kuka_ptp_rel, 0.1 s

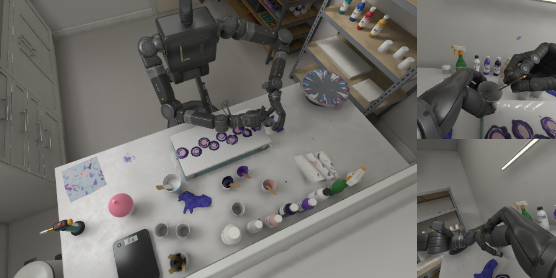R joints 51 0 -42 72 102 -37 -10, 518 206 236, -30 90 -30, 77 42 49, 0, tips 15 39 125, 24 50 126, 6 53 126, -10 42 59, -22 41 53. L joints 58 67 -71 108 9 -21 115, 574 237 156, 44 -64 -64, -90 -29 -33, 45, tips 15 -14 124, 21 -75 125, 4 -74 125, -13 -70 122, -28 -71 109. Torso joints 256. Base. Camera 977 -279 1097, -43 18 -89, 38 92 0

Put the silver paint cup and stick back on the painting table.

R: PTP_REL {A1 2.54, A2 3.23, A3 -3.06, A4 4.02, A5 -5.12, A6 2.31, A7 12.34}
L: PTP_REL {A1 4.67, A2 0.25, A3 -3.83, A4 1.30, A5 4.16, A6 0.00, A7 -1.78}
L: GRIP(30.1)
